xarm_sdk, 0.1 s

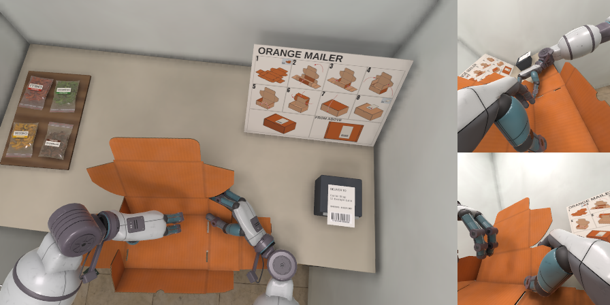R 919 -114 911, 20 87 -46, 84 9 53, 29, tips 25 32 153, 30 81 154, 6 81 154. L 833 22 984, 5 -1 -100, -35 94 -2, 81, tips 22 -7 153, 30 -109 154, 6 -109 154. Base. Camera 782 -181 1895, 31 4 -95, 12 -99 0
right.set_servo_cartesian([918.8, -113.6, 910.6, 130.6, -45.3, 135.8])
right.set_gripper_position(205)
right.move_thumb(24.6, 32.0, 153.3)
right.move_index(30.1, 80.9, 154.3)
right.move_middle(5.9, 81.1, 154.0)
left.set_servo_cartesian([832.9, 21.6, 984.5, -178.6, 2.8, -159.6])
left.set_gripper_position(581)
left.move_thumb(21.6, -7.2, 153.0)
left.move_index(29.9, -109.0, 154.5)
left.move_middle(6.1, -109.0, 154.5)
base.move(0.0, 0.0, 0.0)

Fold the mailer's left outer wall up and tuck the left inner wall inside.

right.set_servo_cartesian([918.8, -113.5, 910.4, 130.5, -45.0, 135.9])
right.move_thumb(22.1, 31.6, 153.2)
right.move_index(30.3, 80.5, 154.2)
right.move_middle(5.9, 81.2, 154.0)
left.set_servo_cartesian([841.0, 10.6, 933.5, -179.3, 1.9, -164.7])
left.set_gripper_position(582)
left.move_thumb(21.6, -7.1, 153.0)
left.move_index(29.9, -109.2, 154.5)
left.move_middle(6.1, -109.1, 154.5)
base.move(0.1, 0.1, 0.0)
